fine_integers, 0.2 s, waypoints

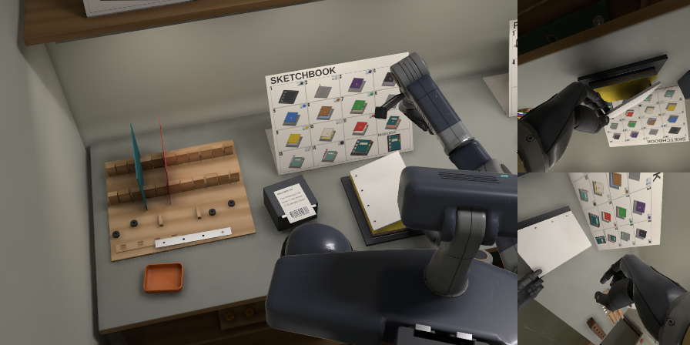R 621 18 290, -10 -65 -75, 73 47 -50, 9, tips 15 30 124, 15 64 126, 6 44 74, -10 40 66, -21 39 60. L 513 2 92, 72 66 22, -39 11 91, 1, tips 11 -39 124, 21 -54 124, 2 -56 126, -10 -43 56, -22 -42 51. Base. Camera -494 141 1422, 61 18 -77, 23 -97 -4
62136,1799,28955,11480,25258,-10002,912,1489,2956,12417,1524,6358,12554,640,4379,7410,-962,4002,6617,-2127,3934,5960,51296,216,9211,3614,15080,16198,94,1079,-3896,12383,2070,-5429,12392,179,-5550,12584,-1021,-4302,5589,-2190,-4166,5080,0,0,0

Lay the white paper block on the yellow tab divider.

62160,1842,28936,11390,25290,-10004,910,1489,2993,12424,1553,6366,12572,636,4368,7316,-965,4008,6483,-2109,3935,5967,51296,216,8611,3610,15045,16213,0,1290,-5687,11688,2096,-4531,12125,283,-4919,12343,-965,-4186,5602,-2149,-4162,5074,26,-45,-1
